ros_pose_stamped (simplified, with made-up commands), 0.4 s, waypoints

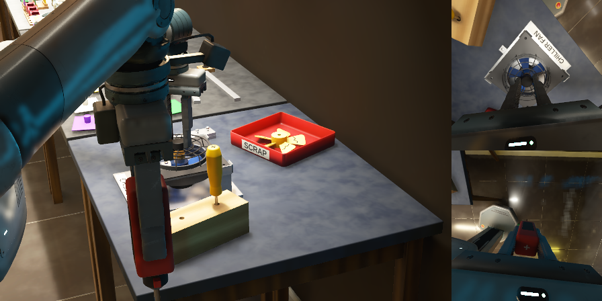R 367 -332 357, 1 0 -100, 17 -99 0, 42. L 384 466 114, 0 0 -100, -93 36 0, 31. Base. Camera 422 -1021 777, 4 91 -42, 100 -6 -3
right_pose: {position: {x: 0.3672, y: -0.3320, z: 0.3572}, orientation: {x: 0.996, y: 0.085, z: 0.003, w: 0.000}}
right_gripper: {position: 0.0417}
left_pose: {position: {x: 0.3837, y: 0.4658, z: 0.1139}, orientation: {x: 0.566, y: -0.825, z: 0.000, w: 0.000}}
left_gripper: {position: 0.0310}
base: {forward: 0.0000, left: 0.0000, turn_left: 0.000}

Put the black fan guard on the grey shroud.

right_pose: {position: {x: 0.3667, y: -0.3322, z: 0.3583}, orientation: {x: 0.996, y: 0.087, z: 0.001, w: -0.002}}
right_gripper: {position: 0.0314}
left_pose: {position: {x: 0.3835, y: 0.4662, z: 0.1143}, orientation: {x: 0.566, y: -0.824, z: 0.000, w: 0.000}}
left_gripper: {position: 0.0500}
base: {forward: 0.0000, left: -0.0002, turn_left: 0.000}
